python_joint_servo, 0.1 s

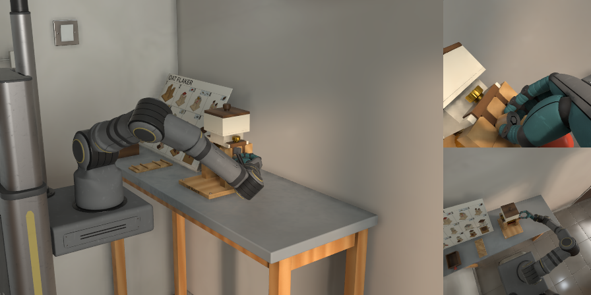R joints 84 59 47 100 50 68 -44, 454 -113 108, 0 100 -3, 100 0 -3, 12, tips 14 27 104, 21 50 105, 5 52 105. Torso joints 461. Base. Camera -492 -1412 610, 54 79 -28, 83 -56 -1
arm.servo_j([1.470, 1.036, 0.829, 1.739, 0.871, 1.180, -0.760])
arm.gripper.move(0.012)
arm.move_thumb(0.014, 0.027, 0.104)
arm.move_index(0.021, 0.050, 0.105)
arm.move_middle(0.005, 0.052, 0.105)
torso.move(0.461)
base.move(0.000, 0.000, 0.000)

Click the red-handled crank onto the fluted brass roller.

arm.servo_j([1.482, 1.037, 0.849, 1.766, 0.872, 1.159, -0.772])
arm.gripper.move(0.000)
arm.move_thumb(0.014, 0.043, 0.099)
arm.move_index(0.019, 0.043, 0.103)
arm.move_middle(0.005, 0.045, 0.101)
